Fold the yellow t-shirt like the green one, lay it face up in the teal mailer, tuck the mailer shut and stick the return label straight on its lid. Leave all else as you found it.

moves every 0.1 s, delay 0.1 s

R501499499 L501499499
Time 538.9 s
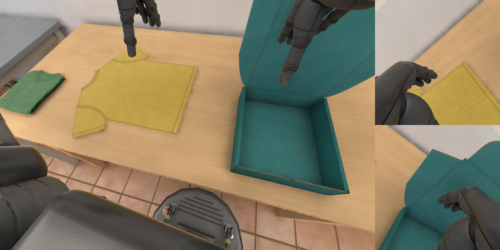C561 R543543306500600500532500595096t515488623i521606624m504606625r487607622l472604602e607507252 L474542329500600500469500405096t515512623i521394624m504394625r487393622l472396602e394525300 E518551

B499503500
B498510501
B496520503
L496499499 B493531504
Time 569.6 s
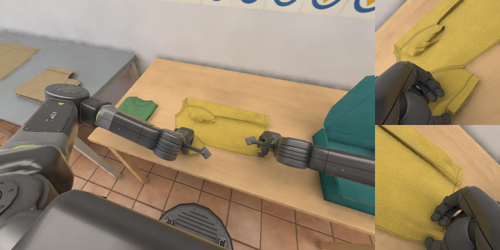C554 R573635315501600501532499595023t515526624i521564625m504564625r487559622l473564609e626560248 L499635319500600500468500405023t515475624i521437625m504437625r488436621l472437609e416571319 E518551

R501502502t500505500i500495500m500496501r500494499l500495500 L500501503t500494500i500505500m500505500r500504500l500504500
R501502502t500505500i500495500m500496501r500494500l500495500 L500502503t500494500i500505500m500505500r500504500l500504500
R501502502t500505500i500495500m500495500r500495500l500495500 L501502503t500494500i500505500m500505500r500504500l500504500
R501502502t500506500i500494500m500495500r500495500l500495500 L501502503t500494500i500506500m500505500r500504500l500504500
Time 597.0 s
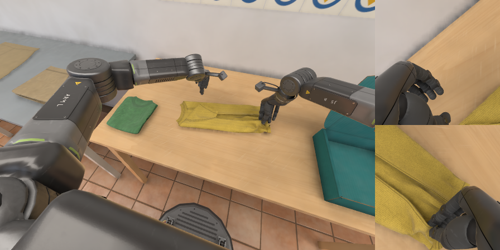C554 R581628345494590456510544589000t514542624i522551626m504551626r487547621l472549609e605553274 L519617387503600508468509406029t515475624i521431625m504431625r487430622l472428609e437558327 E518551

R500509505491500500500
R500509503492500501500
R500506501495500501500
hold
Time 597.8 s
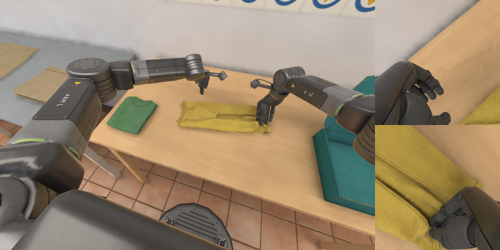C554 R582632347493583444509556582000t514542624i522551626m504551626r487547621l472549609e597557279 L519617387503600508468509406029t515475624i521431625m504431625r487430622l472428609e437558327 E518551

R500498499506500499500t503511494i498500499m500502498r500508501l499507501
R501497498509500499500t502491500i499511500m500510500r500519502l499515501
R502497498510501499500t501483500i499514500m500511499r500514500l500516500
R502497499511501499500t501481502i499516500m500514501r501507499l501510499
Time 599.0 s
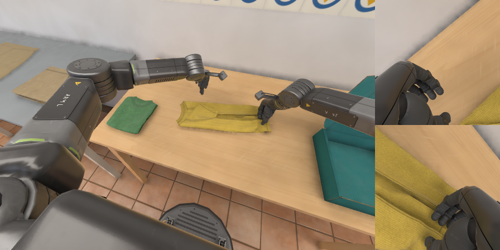C554 R584631350498598482512518598027t515526624i521568625m504567626r487567622l472570609e613553267 L518617387503600508468509406029t515475624i521431625m504431625r487430622l472428609e437558327 E518551

R504497505508500499500e503498497
R505497506507500499500
R506495507507500499500
R506494506506500499500
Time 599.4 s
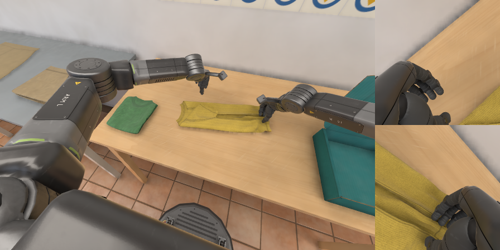C554 R586630354500600496512504599027t515526624i521568625m504567626r487567622l472570609e615552264 L518617387503600508468509406029t515475624i521431625m504431625r487430622l472428609e437558327 E518551

R505493505506500499500
R504492503505500499500
R504490500504500500500
R503485498503500500500
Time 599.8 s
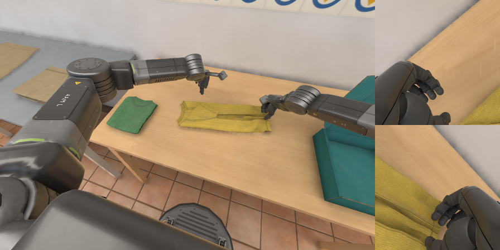C554 R589628356501600504512496599027t515526624i521568625m504567626r487567622l472570609e617552262 L518617387503600508468509406029t515475624i521431625m504431625r487430622l472428609e437558327 E518551

R503481497
R503477498501500500500
R504475497502500500500
R503478498
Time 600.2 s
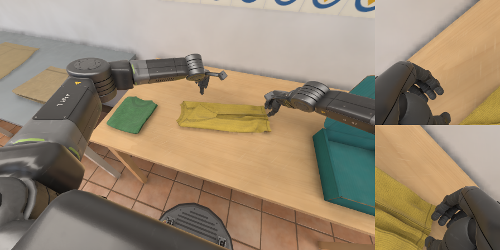C554 R590620356501600506512494599027t515526624i521568625m504567626r487567622l472570609e619548259 L518617387503600508468509406029t515475624i521431625m504431625r487430622l472428609e437558327 E518551

R501489498
hold
hold
R499499499
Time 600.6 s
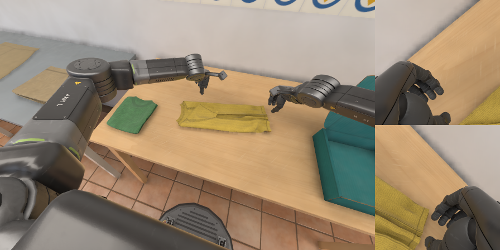C554 R591616355501600507512493599027t515526624i521568625m504567626r487567622l472570609e620547258 L518617387503600508468509406029t515475624i521431625m504431625r487430622l472428609e437558327 E518551

R499498496 L497498498500502500500t500506500i500494500m500494500r500494500l500494500
R501495491500501500500 L493498496500504501500t500509500i500491500m500492500r500491500l500491500
R502493486 L489498495500507501500m500493500l500493500
R502492484499501500500 L487498494500509500500
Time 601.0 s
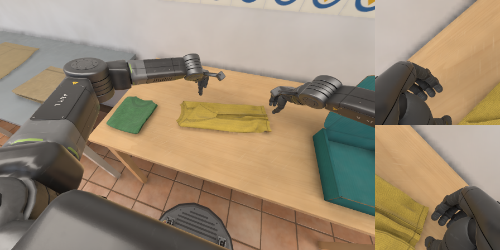C554 R591614352501600507513493599027t515526624i521568625m504567626r487567622l472570609e622546256 L516617386503600508462508408045t515483624i521423625m504423625r487422622l472420609e434558326 E518551

R503492482499501500500 L486498493500510500500
R503492481499502500500 L485498492500511501500
R503491479 L484498492499512501500
R503490478499502500500 L483497491499512500500
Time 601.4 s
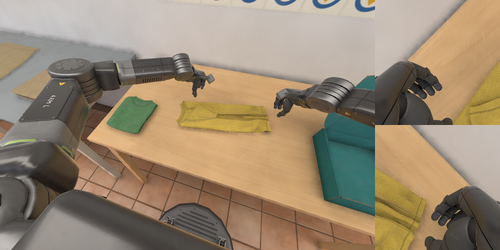C554 R593611345501600506515494599027t515526624i521568625m504567626r487567622l472570609e625545250 L510616384503600507448508415047t515484624i521422625m504422625r487422622l472420609e426557325 E518551

R504490476499502500500 L481497491500513500500
R504490476499502500500 L481497491500513501500
R504489475499502500500 L480498491499514501500
R505488474499502500500 L480498490499515501500e482493493
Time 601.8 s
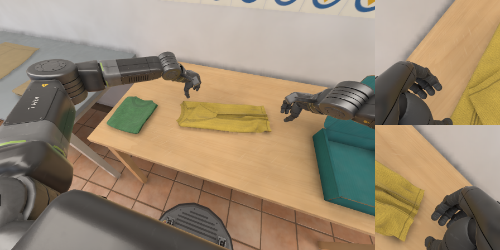C554 R595608335501600505518495598027t515526624i521568625m504567626r487567622l472570609e629543242 L503616380503600506433507426047t515484624i521422625m504422625r487422622l472420609e417556322 E518551

R505488473499502500500 L479498490499515501500
R505489472499502500500 L479497489499515501500
R505489472499503501500 L478498489499516501500
R505488473499503501500 L478498489500516501500
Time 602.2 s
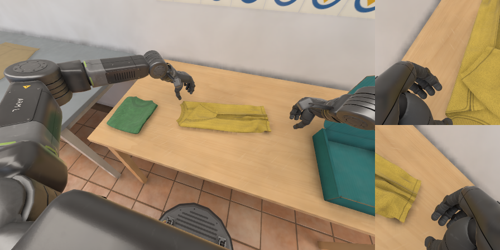C554 R597603324501600504522496598027t515526624i521568625m504567626r487567622l472570609e633542231 L494615376503600504418505443047t515484624i521422625m504422625r487422622l472420609e408554318 E518551

R505488472499502500500 L478498490500516501500
R504488472499502500500e505496475 L479498490499516501500
R504489473499502500500e503497477 L479497490499515501500
R505489473499502500500e503500474 L479497489500515501500
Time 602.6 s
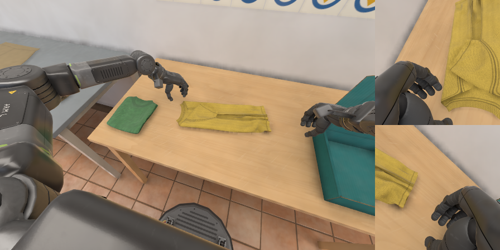C554 R599599313501600503525497597027t515526624i521568625m504567626r487567622l472570609e635541220 L485615372503600503407504463047t515484624i521422625m504422625r487422622l472420609e402555314 E518551

R505489474499502500500e502501475 L480498490500515501500
R505489474499502500500 L481498490499515501500
R504489475499502501500 L481498491499515501500
R504490476498502501500 L481498491500514501500
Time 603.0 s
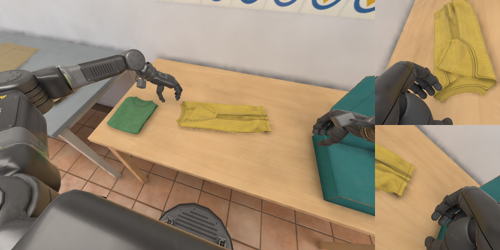C554 R601595302501600502528498596027t515526624i521568625m504567626r487567622l472570609e635542210 L477614369502600502401502483047t515484624i521422625m504422625r487422622l472420609e399557312 E518551

R504490478499502500500 L482498491500513501500
R504491479499502500500 L484498492499512501500
R504492480499502500500 L485499492499511501500
R503492482 L486498493500510501500
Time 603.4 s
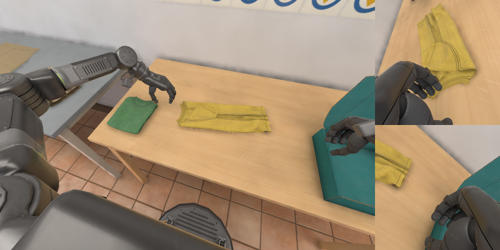C554 R603591293500600501531499595027t515526624i521568625m504567626r487567622l472570609e635544201 L470614365501600501400501501047t515484624i521422625m504422625r487422622l472420609e397557310 E518551

R503492483499501500500 L487498494500509501500
R502493485 L489498495499508501500
R502496489499501500500 L492499496499506500500
R501498495 L496499498500503500500
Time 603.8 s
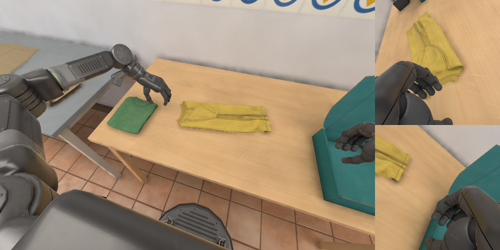C553 R604589287500600500532500595027t515526624i521568625m504567626r487567622l472570609e634546195 L466613363501600500401501513047t515484624i521422625m504422625r487422622l472420609e395557309 E518551

hold
R500499500
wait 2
B501499500
B504492500
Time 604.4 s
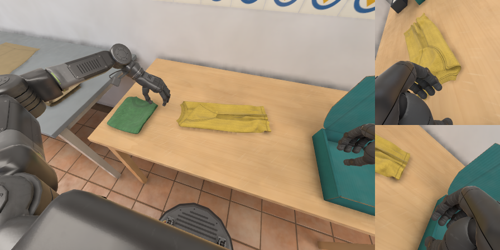C554 R604589287500600499532500595027t515526624i521568625m504567626r487567622l472570609e634546194 L465613363500600500401500513047t515484624i521422625m504422625r487422622l472420609e395557309 E518551

B511479500
B519465500
B524455500
B526451500
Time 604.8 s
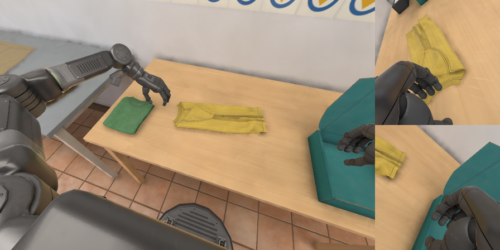C553 R605588287501600500532500595027t515526624i521568625m504567626r487567622l472570609e639546195 L467613363501600501401501513047t515484624i521422625m504422625r487422622l472420609e401557310 E518551

B525454500
B520464500
B512477500
hold
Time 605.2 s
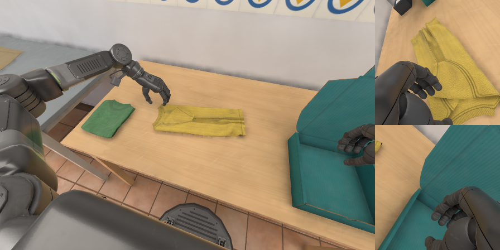C554 R603589287499600499532501595027t515526624i521568625m504567626r487567622l472570609e632546194 L464613363500600500401500513047t515484624i521422625m504422625r487422622l472420609e393557309 E518551

hold
hold
hold
hold
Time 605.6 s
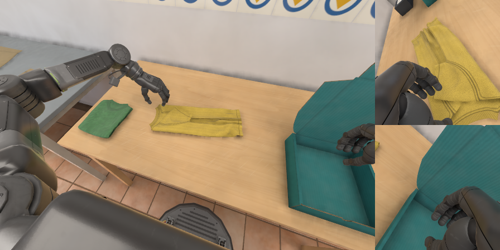C553 R604588287501600500532500595027t515526624i521568625m504567626r487567622l472570609e635546195 L465614363501600501401501513047t515484624i521422625m504422625r487422622l472420609e396557309 E518551

hold
hold
hold
hold
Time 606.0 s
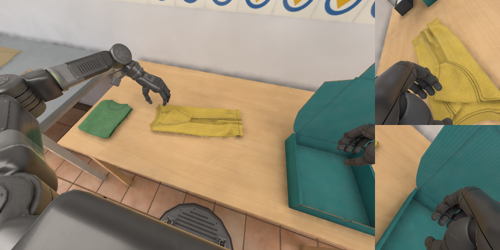C554 R604589287500600499532501595027t515526624i521568625m504567626r487567622l472570609e634546194 L465613363500600500401500513047t515484624i521422625m504422625r487422622l472420609e395557309 E518551

L508499498t500499500r500503500l500502500
L517499497t500494500i500503500m500502500
L525499496t500497500r500502500l500501500
L527499496t500495500l500501500
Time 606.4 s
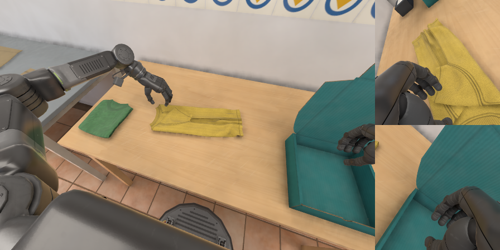C554 R604589287500600499532500595027t515526624i521568625m504567626r487567622l472570609e634546194 L470613362500600500401500513043t515481624i521424625m504423625r487424622l472422609e398558311 E518551

L529499496t500501500m500501500
L530500496
L533500495
L534500495e518497512
